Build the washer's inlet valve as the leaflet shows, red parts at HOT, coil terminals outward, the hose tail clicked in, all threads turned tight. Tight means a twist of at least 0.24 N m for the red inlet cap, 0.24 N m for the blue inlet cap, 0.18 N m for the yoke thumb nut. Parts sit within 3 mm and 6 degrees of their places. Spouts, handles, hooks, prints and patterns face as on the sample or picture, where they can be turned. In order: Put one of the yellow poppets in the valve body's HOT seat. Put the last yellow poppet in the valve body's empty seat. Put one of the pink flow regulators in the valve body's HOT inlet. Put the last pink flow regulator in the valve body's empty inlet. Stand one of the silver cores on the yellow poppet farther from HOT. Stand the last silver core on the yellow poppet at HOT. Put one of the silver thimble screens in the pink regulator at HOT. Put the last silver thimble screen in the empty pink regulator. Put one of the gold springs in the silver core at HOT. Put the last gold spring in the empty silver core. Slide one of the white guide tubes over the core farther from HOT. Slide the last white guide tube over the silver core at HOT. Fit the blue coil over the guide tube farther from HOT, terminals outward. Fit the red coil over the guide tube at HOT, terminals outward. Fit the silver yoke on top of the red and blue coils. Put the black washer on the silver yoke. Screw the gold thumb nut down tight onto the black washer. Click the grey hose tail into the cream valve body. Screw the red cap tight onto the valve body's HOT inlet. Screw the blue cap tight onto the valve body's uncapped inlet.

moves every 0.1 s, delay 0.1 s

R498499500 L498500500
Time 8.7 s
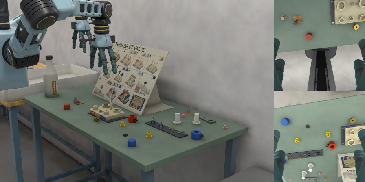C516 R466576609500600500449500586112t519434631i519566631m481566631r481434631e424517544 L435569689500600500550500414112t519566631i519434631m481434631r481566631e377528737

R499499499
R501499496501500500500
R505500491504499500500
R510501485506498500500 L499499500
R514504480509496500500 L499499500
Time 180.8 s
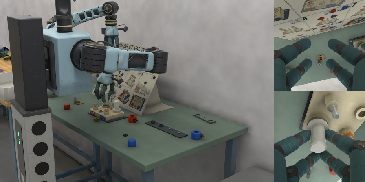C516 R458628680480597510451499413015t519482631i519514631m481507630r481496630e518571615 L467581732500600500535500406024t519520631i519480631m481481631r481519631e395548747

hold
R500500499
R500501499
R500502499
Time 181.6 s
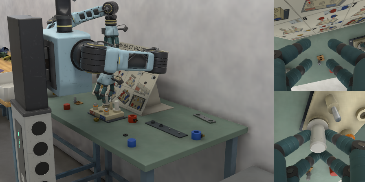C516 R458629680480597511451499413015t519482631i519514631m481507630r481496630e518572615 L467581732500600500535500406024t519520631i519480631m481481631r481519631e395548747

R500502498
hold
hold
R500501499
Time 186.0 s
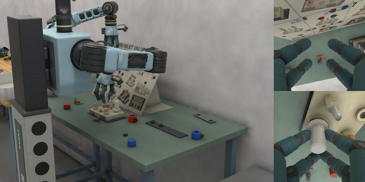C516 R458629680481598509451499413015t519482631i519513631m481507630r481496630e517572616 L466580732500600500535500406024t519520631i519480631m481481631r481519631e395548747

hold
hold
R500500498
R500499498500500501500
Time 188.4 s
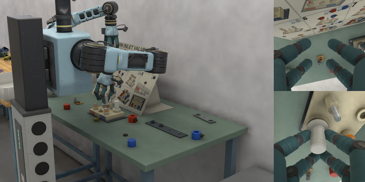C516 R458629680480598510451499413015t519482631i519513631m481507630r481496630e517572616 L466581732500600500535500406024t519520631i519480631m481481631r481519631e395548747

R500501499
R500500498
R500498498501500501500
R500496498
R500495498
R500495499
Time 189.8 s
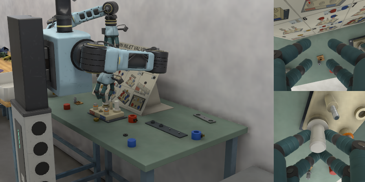C516 R458628680480597510451499413015t519482631i519513631m481507630r481496630e518571615 L467581732500600500535500406024t519520631i519480631m481481631r481519631e395548747

R499504499
R499505499
R500504499
hold
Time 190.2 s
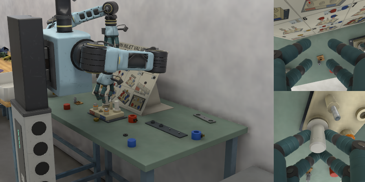C516 R458629680481598510451500413015t519482631i519513631m481507630r481496630e517571616 L467581732500600500535500406024t519520631i519480631m481481631r481519631e395548747

hold
hold
R500501498
R500500498500500502500
R500499498501500503500
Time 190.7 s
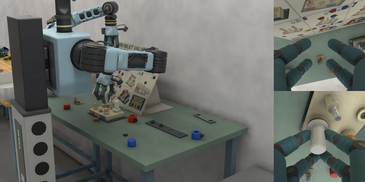C516 R458629680481598510451500413015t519482631i519513631m481507630r481496630e517572616 L466581732500600500535500406024t519520631i519480631m481481631r481519631e395548747

R500497498502500504500
R500497498502500504500
R500497499502500504500
hold
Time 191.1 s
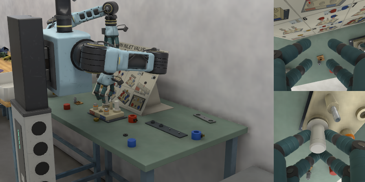C516 R458629680478597511451499413015t519482631i519513631m481507630r481496630e518572614 L467581732500600500535500406024t519520631i519480631m481481631r481519631e395548747

hold
hold
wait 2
R500499498500500499500
R500500498500500498500
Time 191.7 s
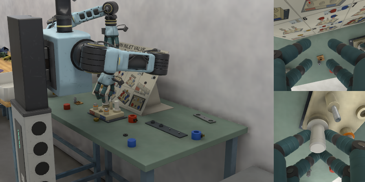C516 R458628680476596512451499413015t519482631i519513631m481507630r481496630e519573613 L467581732500600500535500406024t519520631i519480631m481481631r481519631e395548747

hold
hold
R500501498
R500502498
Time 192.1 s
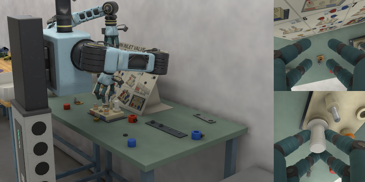C516 R458628680477597512451500413015t519482631i519513631m481507630r481496630e518572614 L467581732500600500535500406024t519520631i519480631m481481631r481519631e395548747

R500504499
R499505499
hold
hold
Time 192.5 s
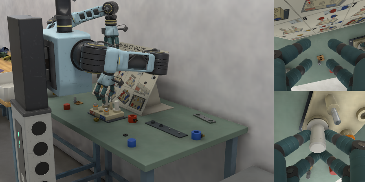C516 R458629680477597512451500413015t519482631i519513631m481507630r481496630e518573614 L467581732500600500535500406024t519520631i519480631m481481631r481519631e395548747

hold
hold
R500500499t500506498i500490496m500491496r500509496
R500501499t500502500i500497499m500497499r500503499
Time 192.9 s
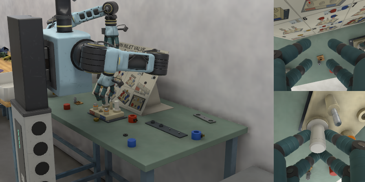C516 R458630680477597512451500413015t519482631i519513631m481507630r481496630e518573614 L467581732500600500535500406024t519520631i519480631m481481631r481519631e395548747

Rt500499500i500501500m500501500r500499500
Rt500497500i500503500m500503500r500497500
R500498499t500495500i500505500m500505500r500495500
R500495499t500492500i500508500m500512500r500485500
R500488499t500495500i500506500m500512500
R500482498t500501500r500488500
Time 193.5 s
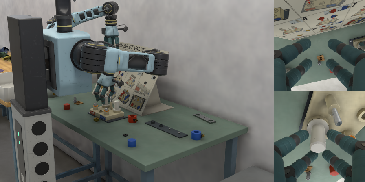C516 R458629680477597512451500413028t519475631i519520631m481515631r481487631e518573614 L467581732500600500535500406024t519520631i519480631m481481631r481519631e395548747

R499478498m500505500
R499477498
R500481499
R500486499
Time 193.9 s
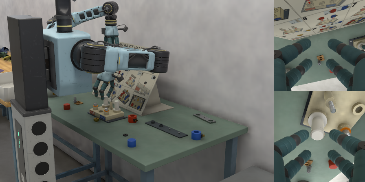C516 R458623680477597512451500413028t519478631i519522631m481522631r481478631e519570614 L467581732500600500535500406024t519520631i519480631m481481631r481519631e395548747

R500492499
hold
hold
hold
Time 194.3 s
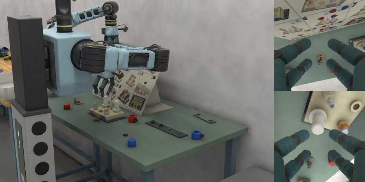C516 R458620680477597512451500413028t519478631i519522631m481522631r481478631e519569614 L467581732500600500535500406024t519520631i519480631m481481631r481519631e395548747

hold
R503497496t500490500i500510500m500511500r500490500
R507494492
R517493485499500499500m500509500r500491500
R526493477499500498500
R538495468498500497500
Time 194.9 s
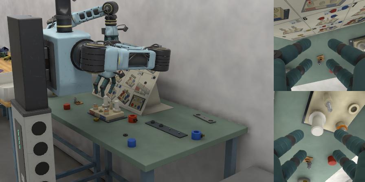C516 R460619678477597512451500413045t519469631i519530631m481531631r481470631e520568612 L467581732500600500535500406024t519520631i519480631m481481631r481519631e395548747

R546497461498499497500
R550498457498499497500
R552499455498499497500
R554499454498499496500
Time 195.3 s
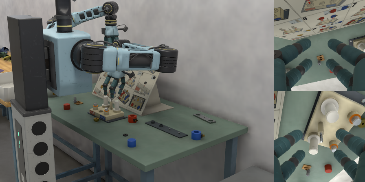C516 R473618668480597511451500413048t519468631i519532631m481532631r481468631e526567598 L467581732500600500535500406024t519520631i519480631m481481631r481519631e395548747

R554500453497500496500
R554500453497500496500
R554500453497500496500
R554500454498499496500
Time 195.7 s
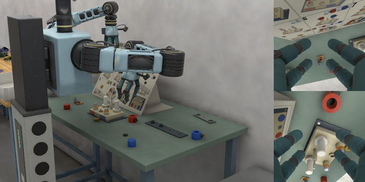C516 R490618653484598509452500413048t519468631i519532631m481532631r481468631e530566578 L467581732500600500535500406024t519520631i519480631m481481631r481519631e395548747

R554500454498499496500
R554500454497499496500
R554500454
R554500453497500496500
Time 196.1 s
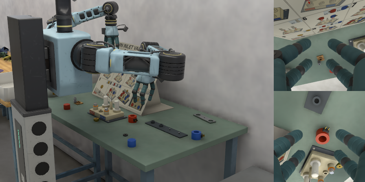C516 R507618639488599507452500412048t519468631i519532631m481532631r481468631e527565560 L467580732500600500535500406024t519520631i519480631m481481631r481519631e395548747

R554500453498500496500e483492460
R554500454498500496500e482493462
R555499454498499496500
R555499454498499496500
